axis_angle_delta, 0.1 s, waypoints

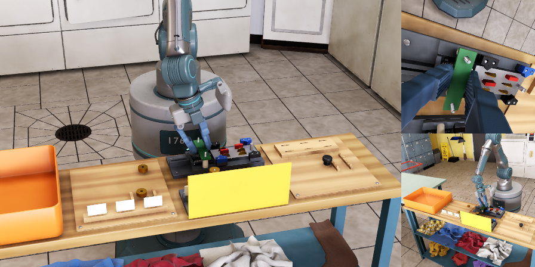R 442 46 861, -5 28 -96, -14 95 29, 24. Base. Camera 1927 -116 1725, -87 9 -48, 10 99 0

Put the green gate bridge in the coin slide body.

position: 0.0 0.0 -0.2; rotation: 0.73 -0.46 -0.50 0.3; gripper: 1.9
base: 0.0 0.1 0.0
